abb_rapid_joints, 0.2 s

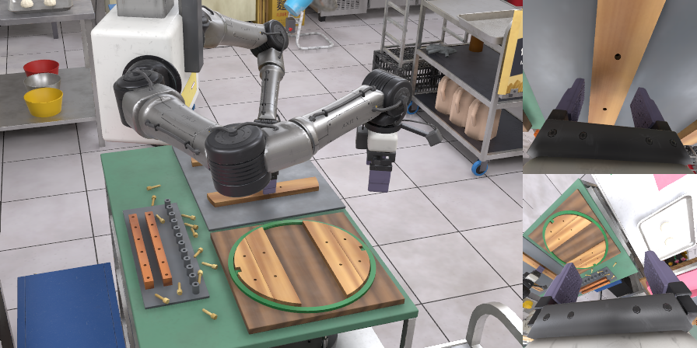R joints 97 55 -87 98 96 -98 44, 533 -320 1281, 0 0 -100, 0 -100 0, 94. L joints 60 55 -121 125 38 -60 -67, 259 256 887, 0 0 -100, -40 92 0, 70. Torso joints 594. Base. Camera 413 -1538 1982, -8 86 -51, 99 10 1
T_ROB_R: MoveAbsJ [97.4,54.6,-87.1,98.3,95.5,-98.2,44.1], vmax, fine, tool0;
T_ROB_R: g_MoveTo 94.0;
T_ROB_L: MoveAbsJ [60.4,55.4,-121.0,125.0,37.9,-60.5,-67.0], vmax, fine, tool0;
T_ROB_L: g_MoveTo 69.9;
Set_torso [593.7];
Set_base [0.0,0.0,0.0];

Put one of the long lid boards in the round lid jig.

T_ROB_L: MoveAbsJ [59.2,54.6,-121.0,123.1,37.1,-59.4,-66.9], vmax, fine, tool0;
T_ROB_L: g_MoveTo 30.0;
Set_base [0.0,-0.2,0.0];
